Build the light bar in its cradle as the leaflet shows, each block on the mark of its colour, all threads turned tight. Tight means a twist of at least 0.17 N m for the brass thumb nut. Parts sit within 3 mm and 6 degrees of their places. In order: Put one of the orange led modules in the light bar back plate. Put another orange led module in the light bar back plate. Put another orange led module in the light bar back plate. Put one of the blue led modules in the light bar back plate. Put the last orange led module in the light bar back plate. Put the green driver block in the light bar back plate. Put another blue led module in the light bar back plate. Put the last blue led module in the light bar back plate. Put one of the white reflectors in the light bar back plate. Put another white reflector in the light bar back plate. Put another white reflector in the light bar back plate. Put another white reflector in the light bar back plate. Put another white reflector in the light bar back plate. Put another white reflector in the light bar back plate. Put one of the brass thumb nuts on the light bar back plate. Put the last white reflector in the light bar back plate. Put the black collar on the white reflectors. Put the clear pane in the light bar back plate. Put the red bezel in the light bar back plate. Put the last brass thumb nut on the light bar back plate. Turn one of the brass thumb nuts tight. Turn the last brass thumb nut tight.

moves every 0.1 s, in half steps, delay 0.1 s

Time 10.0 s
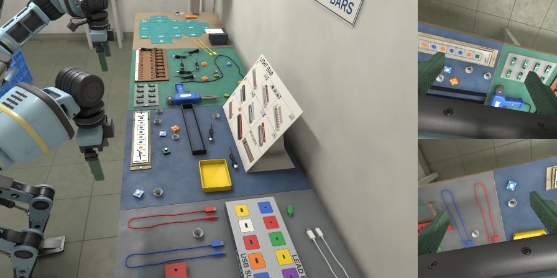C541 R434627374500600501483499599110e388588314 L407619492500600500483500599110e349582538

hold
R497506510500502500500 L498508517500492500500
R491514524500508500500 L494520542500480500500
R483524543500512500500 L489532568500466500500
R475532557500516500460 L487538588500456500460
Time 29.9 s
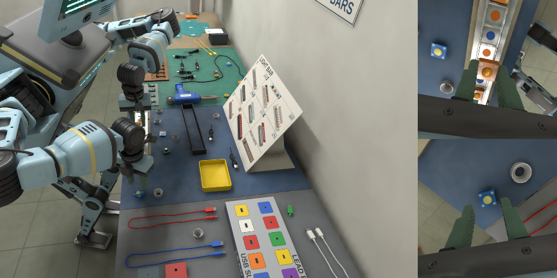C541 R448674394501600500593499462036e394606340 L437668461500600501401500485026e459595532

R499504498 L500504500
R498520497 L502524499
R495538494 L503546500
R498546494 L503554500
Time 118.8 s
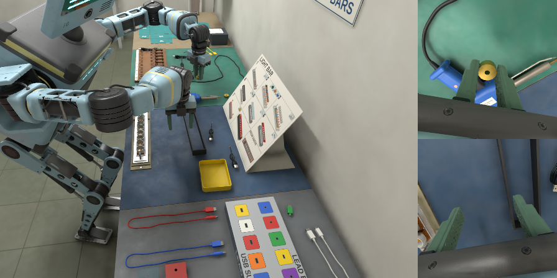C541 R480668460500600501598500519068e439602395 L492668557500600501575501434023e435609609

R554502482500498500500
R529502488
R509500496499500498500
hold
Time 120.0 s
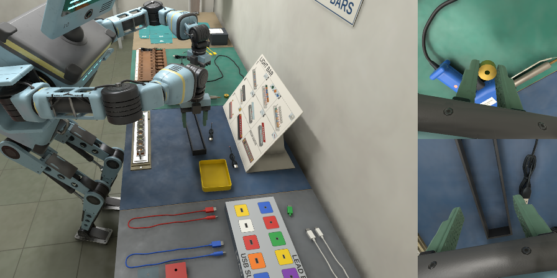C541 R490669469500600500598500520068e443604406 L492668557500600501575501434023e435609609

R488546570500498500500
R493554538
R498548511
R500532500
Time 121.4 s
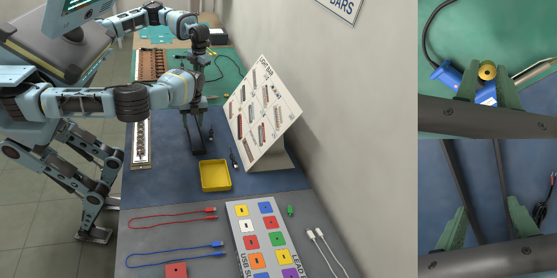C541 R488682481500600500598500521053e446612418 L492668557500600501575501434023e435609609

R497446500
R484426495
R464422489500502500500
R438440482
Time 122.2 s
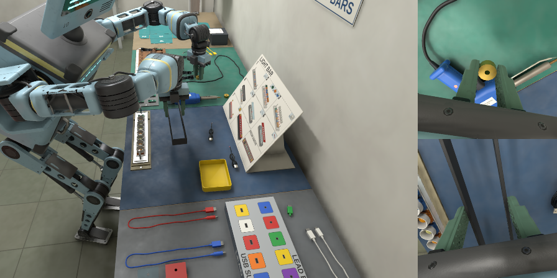C541 R468664475501600500598499519053e441598404 L492668557500600501575501434023e435609609

R403500471
R401500469500502500500
R405502471
R423500475500502503500
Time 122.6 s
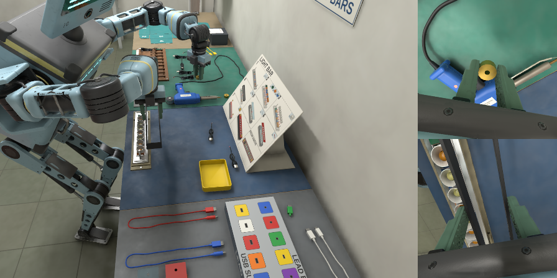C541 R447664468501600500599499517053e437594394 L492668557500600501575501434023e435609609

R444500482500502503500
R468500491
Re497492500
hold
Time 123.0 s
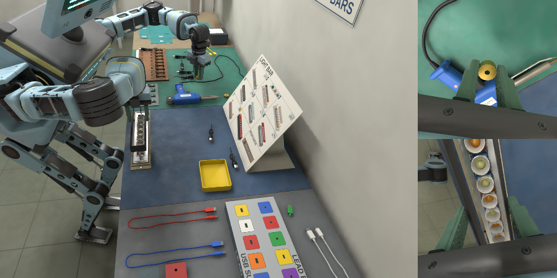C541 R436664465500600500599500516053e435593389 L492668557500600501575501434023e435609609

hold
hold
hold
R500526500
R500550500
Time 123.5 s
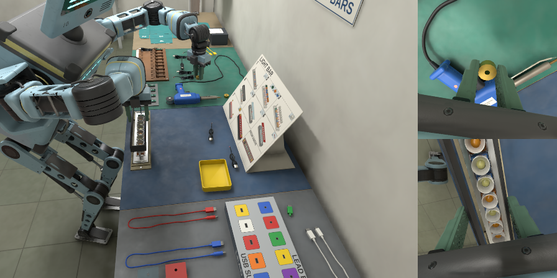C541 R436664465500600500599500516053e434592390 L492668557500600501575501434023e435609609

R500556500
R500548500
R500536500
R500520500
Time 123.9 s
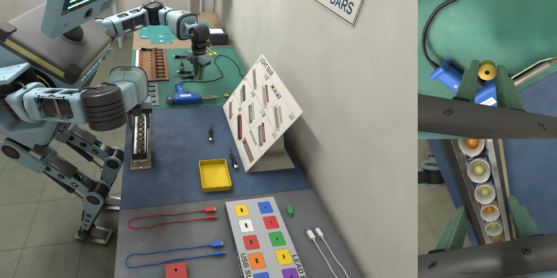C541 R437675465500600500599500516053e437598391 L492668557500600501575501434023e435609609

R500510500
R500504500500500500514
hold
hold
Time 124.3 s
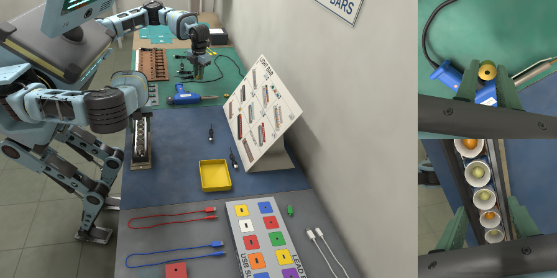C541 R437678465500600500599500516057e438600391 L492668557500600501575501434023e435609609

hold
hold
hold
R500472497e492476496
R503446488
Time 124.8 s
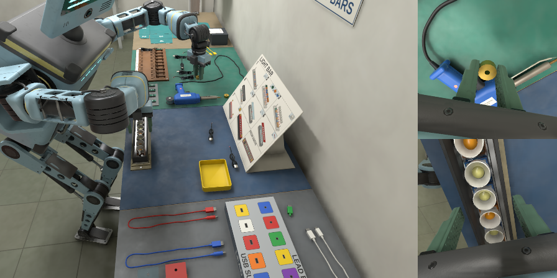C541 R437677465500600500599500516067e438600391 L492668557500600501575501434023e435609609

R513446455
R522460420500500500493
R528478401
R529494395e436510413
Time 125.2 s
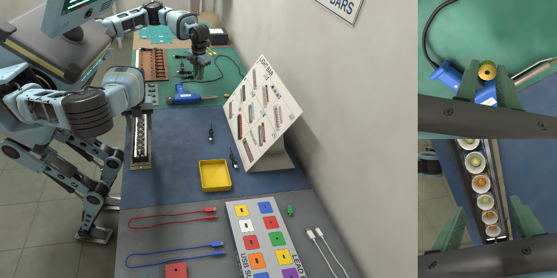C541 R440667453501600500599499516060e431595381 L492668557500600501575501434023e435609609

R529500395e433514418
R530500397e433516428
R530500397e433516438
R530500394e433516445
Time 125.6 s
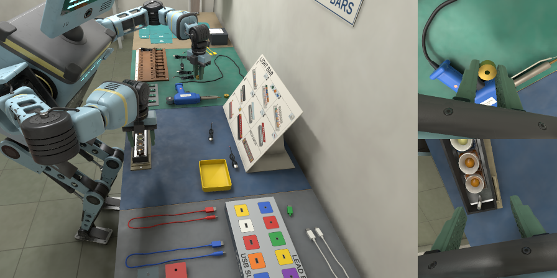C541 R447667430500600501599500516060e416598363 L492668557500600501575501434023e435609609

R529500395
R529500395
R529502395
R530500394
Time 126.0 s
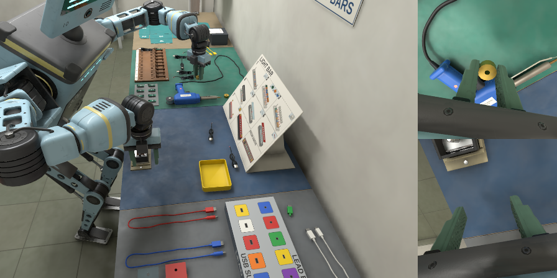C541 R453666407500600501599500516060e402603352 L492668557500600501575501434023e435609609

R530500394e456510478
R530500397
R528500398
R528500401
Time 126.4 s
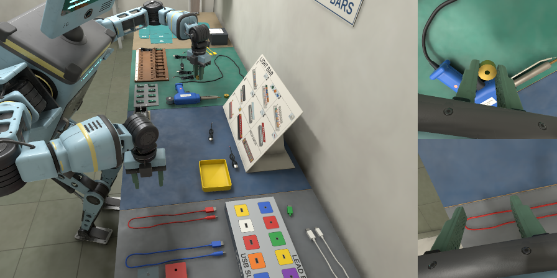C541 R459666384500600500599500516060e392606347 L492668557500600501575501434023e435609609

R524500416
R519500435
R511500464499498498500
hold
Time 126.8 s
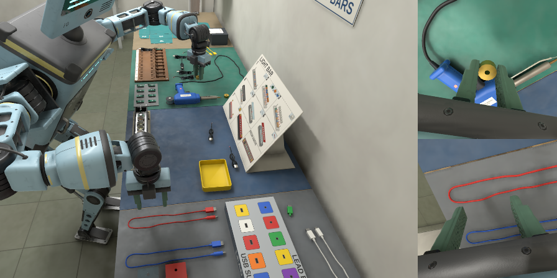C541 R464667368500600500599499516060e390608346 L492668557500600501575501434023e435609609

hold
hold
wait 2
B500499500
B501494500
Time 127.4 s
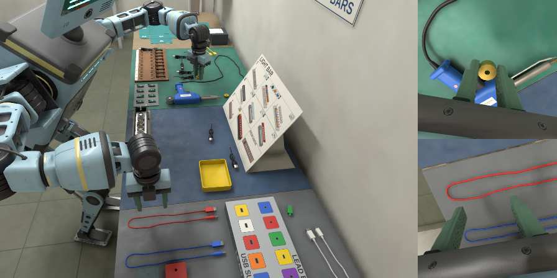C541 R464667367501600500599499517060e389608345 L492668557500600501575501434023e435609609

B502487500
B503480500
B504475499
B504471499
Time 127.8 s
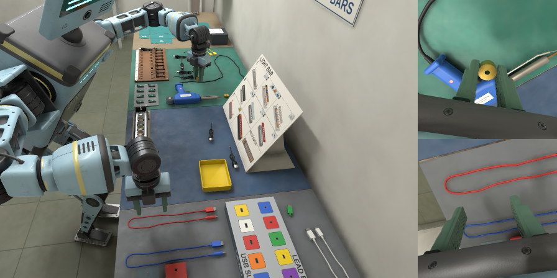C541 R464666363501600500599499517060e390608341 L492668552500600500575501434023e435609604

B504468499
B505466500
B505466500
B505467499
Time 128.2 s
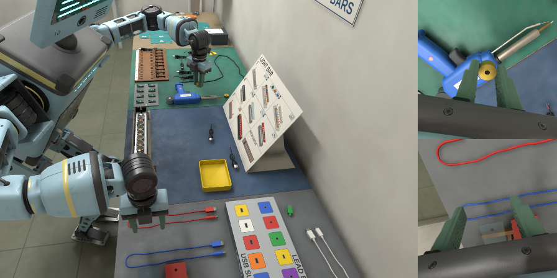C541 R464666348501600500599499517060e390608327 L492668538500600501575501433023e436609590

B504470499
B504474500
B503479500
B502485499
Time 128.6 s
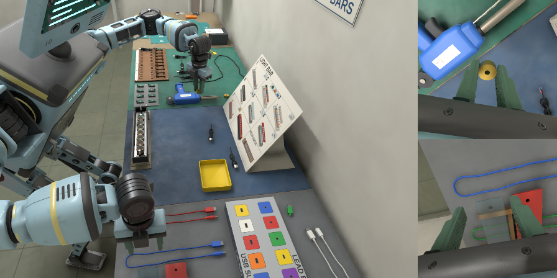C541 R464667335501600500599499517060e390608313 L493668524500600501575501433023e437609576

B501492499
hold
hold
hold
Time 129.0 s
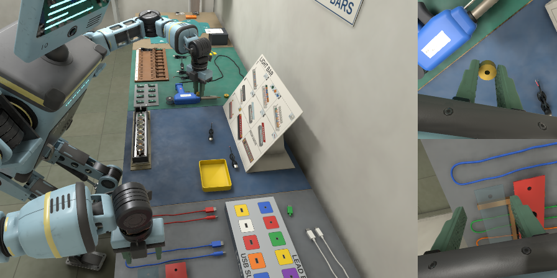C541 R464667330501600500599499516060e389608309 L493668519500600501574501433023e437609572

hold
hold
R505502476
R508502451
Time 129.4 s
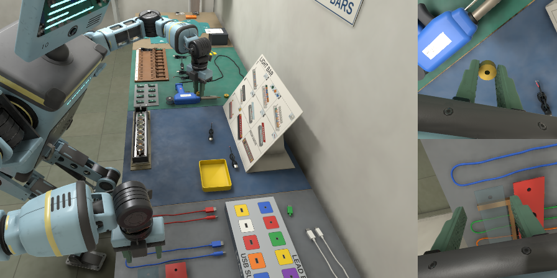C541 R464667330501600500599499516060e390608309 L493668520500600501574501433023e437609572

R511504429
R516506415
R518506408
R517506407
